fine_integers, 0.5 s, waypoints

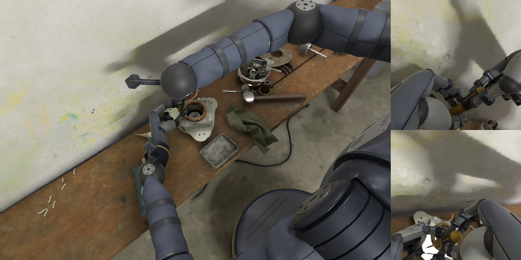R 533 138 193, 3 0 -100, 72 -69 2, 14, tips 16 31 124, 24 61 125, 6 60 125, -10 43 56, -22 42 51. L 536 143 149, 6 -100 -7, -100 -5 -3, 15, tips 15 -31 124, 24 -60 125, 6 -60 126, -10 -40 65, -21 -39 59. Base. Camera 137 405 783, 41 -33 -85, -66 -75 -3
53284,13789,19289,28766,12248,422,1427,1570,3107,12407,2375,6053,12518,611,6015,12468,-995,4299,5551,-2200,4211,5080,53627,14274,14901,12874,-12575,12383,1450,1476,-3074,12446,2391,-6004,12540,605,-6045,12553,-1007,-4006,6479,-2131,-3943,5851,0,0,0

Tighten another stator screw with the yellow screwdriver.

53283,13784,19233,28766,12255,420,1829,1543,2841,12414,2377,6306,12517,617,6268,12515,-1040,4292,5542,-2164,4210,5083,53668,14274,14891,12882,-12569,12386,25,1574,-4330,12087,2294,-5350,12346,619,-5432,12313,-991,-4107,5741,-2142,-4116,5281,-1,9,3
